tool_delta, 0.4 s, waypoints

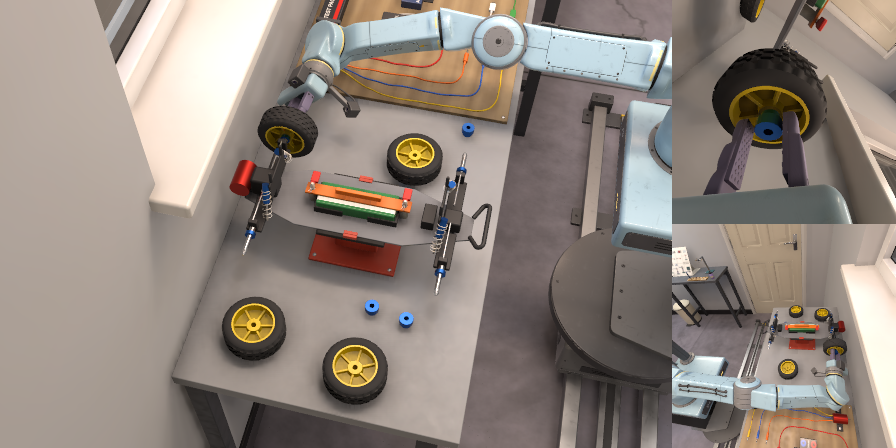R -90 1163 1015, -31 0 -95, 65 -73 -21, 31. Base. Camera 1301, -1 83 55, 100 2 0

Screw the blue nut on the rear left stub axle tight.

R497497501502498533484 B500500500
